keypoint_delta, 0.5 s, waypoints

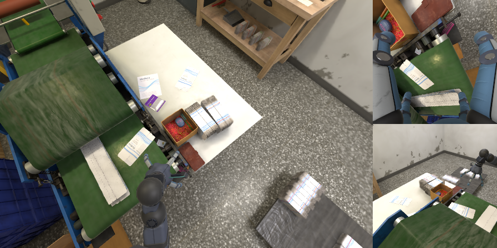R -104 667 39, -3 96 27, -64 19 -74, 150, tips 0 -98 139, 98 0 139, 0 98 139, -98 0 139. Base. Camera 1636, 0 93 36, 100 0 0

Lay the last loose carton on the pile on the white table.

R367551629552542379448474521t500500500i500500500m500500500r500500500 B500500500
